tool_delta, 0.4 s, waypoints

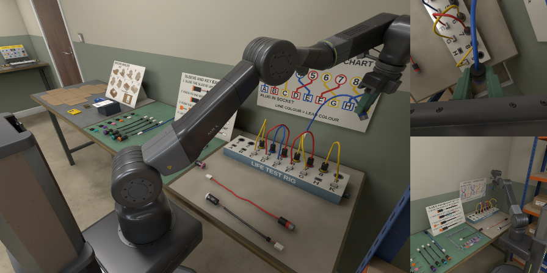R 494 283 637, -9 98 17, 88 0 47, 22. Base. Camera 605, -1 51 86, 100 2 0

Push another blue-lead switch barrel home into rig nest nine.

R473503645500535500478 B500500500
